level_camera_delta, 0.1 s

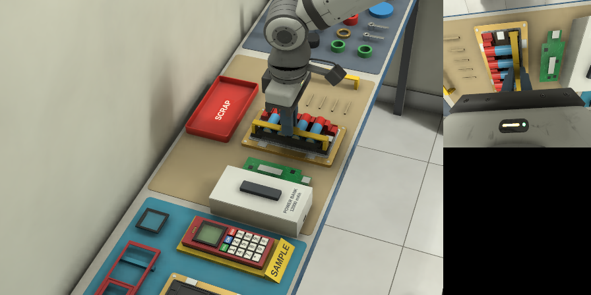R 65 840 909, 1 100 0, -40 0 -92, 11. Camera 896, -5 70 71, 100 7 0

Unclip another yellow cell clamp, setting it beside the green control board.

R500495500500500500489
